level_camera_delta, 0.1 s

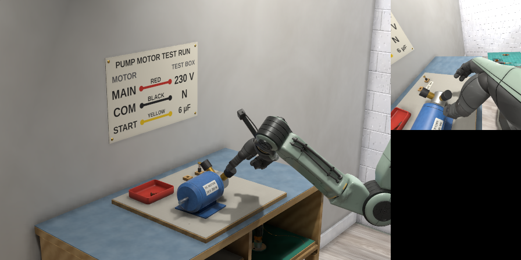R 137 600 1560, -56 71 43, 65 6 76, 87, tips 19 5 148, 31 110 150, 8 112 150, -13 48 80. Base. Camera 751, 0 30 95, 100 0 0

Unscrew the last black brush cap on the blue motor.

R500500500500499500481t500511500i500490500m500489500r500500500 B500500500
